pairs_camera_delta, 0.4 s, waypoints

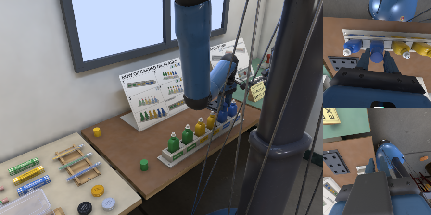R 566 -73 1248, 2 87 49, 69 34 -64, 19. L 306 -11 1183, 2 87 50, -84 28 -46, 40. Base. Camera 710, -2 -87 -49

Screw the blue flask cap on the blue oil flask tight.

R: position x=+0 y=+0 z=+0 | L: position x=+0 y=-1 z=+0 rotation rx=-1.0 ry=-47.7 rz=-27.1 | base forward=+0 left=+0 turn_left=+0.0
